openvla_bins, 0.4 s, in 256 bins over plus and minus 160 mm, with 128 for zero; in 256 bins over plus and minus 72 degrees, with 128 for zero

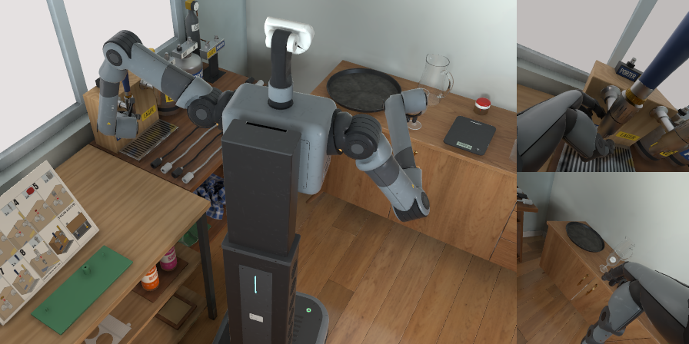R 517 -158 1895, 1 73 68, 32 -65 69, 96, tips 17 -13 122, 29 106 123, 6 107 125, -18 107 121. L -478 -212 1999, 34 -19 92, 94 8 -33, 19, tips 17 -22 123, 26 -70 125, 6 -44 74, -13 -40 66. Base. Camera 1395, -1 -73 -68

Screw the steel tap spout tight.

128 128 128 128 128 128 255 128 128 128 128 128 128 128 128 128 128 128 128 127 128 128 128 146 144 51 128 128 128 128 128 128 128 128 128 128 128 128 128 128 128
